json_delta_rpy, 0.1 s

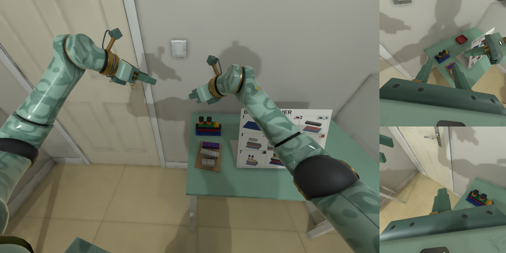R 620 171 368, 37 73 -57, 89 -46 0, 0. L 570 325 438, 71 -42 -57, -51 -86 0, 50. Base. Camera 130 26 668, 71 23 -67, 31 -95 0

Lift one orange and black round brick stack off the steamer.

{"base": {"forward": 0.9, "left": 25.2, "turn_left": -2.4}}
